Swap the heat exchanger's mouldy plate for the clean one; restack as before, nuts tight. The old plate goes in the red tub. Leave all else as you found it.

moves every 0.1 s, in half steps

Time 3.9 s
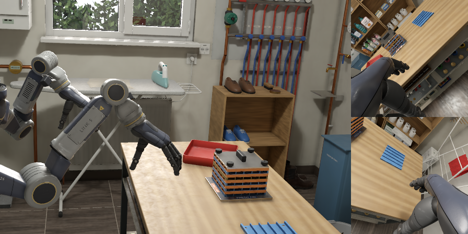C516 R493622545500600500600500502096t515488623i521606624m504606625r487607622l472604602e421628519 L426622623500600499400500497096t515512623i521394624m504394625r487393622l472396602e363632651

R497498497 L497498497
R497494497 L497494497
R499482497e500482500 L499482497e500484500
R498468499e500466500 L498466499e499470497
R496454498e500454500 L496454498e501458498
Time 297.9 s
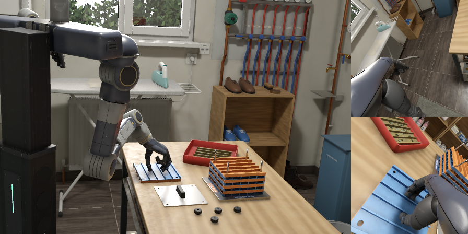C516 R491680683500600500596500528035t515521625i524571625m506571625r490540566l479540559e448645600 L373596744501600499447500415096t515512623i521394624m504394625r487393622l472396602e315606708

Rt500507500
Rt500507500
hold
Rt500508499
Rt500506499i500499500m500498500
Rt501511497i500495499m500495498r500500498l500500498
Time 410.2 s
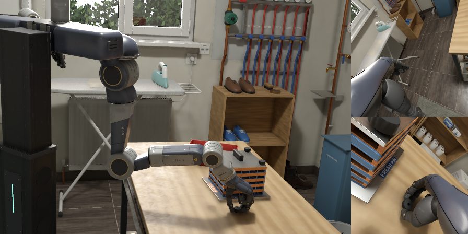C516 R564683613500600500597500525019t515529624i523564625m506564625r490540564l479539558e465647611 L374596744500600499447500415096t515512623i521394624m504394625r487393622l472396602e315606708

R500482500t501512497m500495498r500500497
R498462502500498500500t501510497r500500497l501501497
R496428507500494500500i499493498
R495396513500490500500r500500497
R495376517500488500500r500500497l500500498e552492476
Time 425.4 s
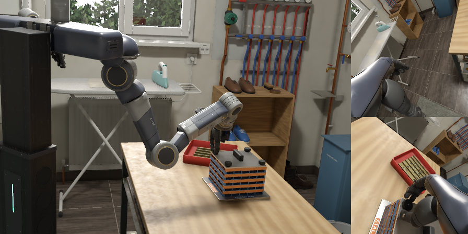C516 R547652671500600500481501598025t516527624i524567625m506567625r490540566l479539560e497637610 L373596744501600499447500415096t515512623i521394624m504394625r487393622l472396602e315606707

R500500498500396500500
R500500498500404502500t499499500e576440509
R500498498502440502500
hold
hold
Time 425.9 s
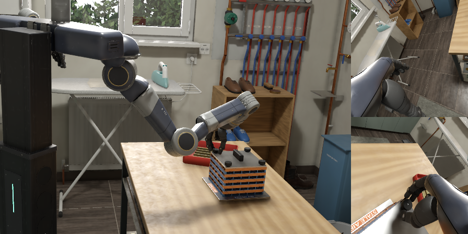C516 R547652671500600500432500573026t515526624i523567625m506567625r490540566l479539560e511626612 L374596744500600499447500415096t515512623i521394624m504394625r487393622l472396602e315606707

hold
hold
Rt500504500i500497500m500496500
Rt500505500i500496500
Rt500505500m500495500
Rt500500499i500496500m500495500
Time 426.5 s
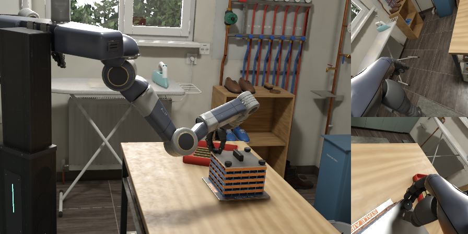C516 R547652671500600500432500574021t515528625i523564625m506564626r490540566l479539560e511627612 L374596744500600499447500415096t515512623i521394624m504394625r487393622l472396602e315606707

Rt500501499i500501500m500499500
Rt501514496i500495498m500495497r500500498l500501499
Rt502525492i499491497m500491495r500500497l501500497
Rt501517495i499494498m500494497
R498500500500502500500t502519494i499493498m500492497r500500497l501501497
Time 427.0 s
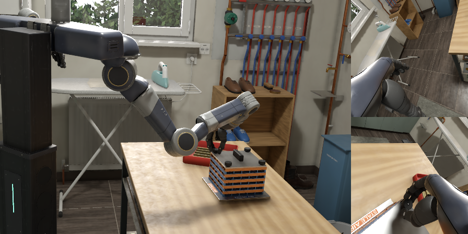C516 R547652671500600500432500574017t515530624i524563625m506563625r491540564l479539557e511627612 L374596743500600499447500415096t515512623i521394624m504394625r487393622l472396602e315606707

R498498500500518500500t502521493i498491497m499490496r500500497l501500497
R498498500500538500500t502523492i498490497m499489496
R498500500500554500500t503527490i498488496m499488495r499500497l500500498
R498500500500562498500r499500497l500500498
R498498500500564498500t504530488i498487496m500487494l500500498
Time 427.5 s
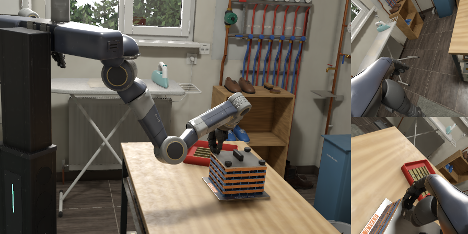C516 R547652671500600500470500595017t515530624i524562625m506562625r490540559l479539553e503633610 L374596743500600499447500415096t515512623i521394624m504394625r487393622l472396602e315606707

R498498500500564500500t504532486i498486495m500486493r500501498l500501498e453532491
R498500500500564500500r500501498
R498500500500564500500
R498498500500564500500r500501499l500501499
R498498502500564500500
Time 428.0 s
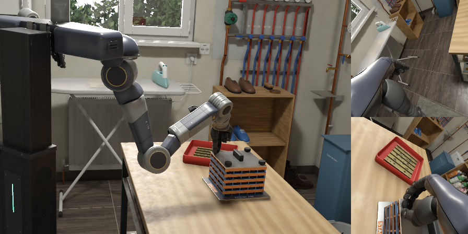C516 R547652670500600500523500597016t514531624i524562625m507563625r490541557l479541552e490641609 L373596743500600499447500415096t515512623i521394624m504394625r487393622l472396602e315606708

R500500502500564500500
R500498500500564498500t506532486m499485493r500501499l500501499
R500498500500566498500
R500500502498566500500
R500498500498564500500
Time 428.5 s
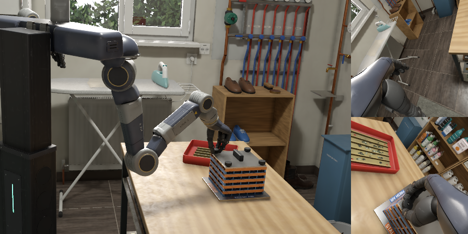C516 R547652671500600500579500561016t513531624i524562624m507563625r490542556l478542551e480645612 L373596744500600499447500415096t515512623i521394624m504394625r487393622l472396602e315606708

R500498500500562500500
R500500500500558500500t508532486m499484493r499501500
R500498500500550500500
R500498500500546500500
R500500500498546500500e522492511
